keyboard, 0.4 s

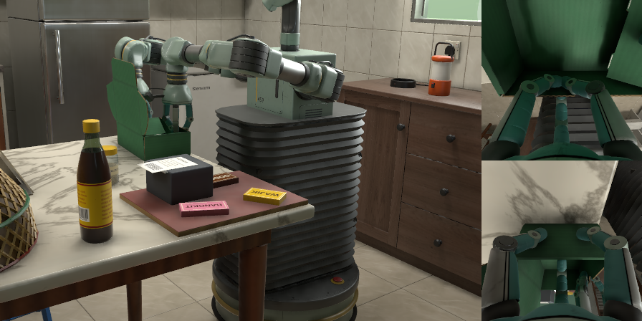R -312 403 1777, 14 96 -23, 99 -13 3, 58, tips 0 -34 147, 30 17 147, -37 21 147. L -184 400 1691, -1 100 0, -87 -1 49, 0, tips 0 5 145, 6 -3 145, -8 -5 145. Base. Camera 453, 1 27 96, 100 -2 0

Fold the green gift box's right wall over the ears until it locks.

R> a5 f15 s3 i10 j6 x9 thumb 0 7 0 index -5 -4 0 L> s1 z28
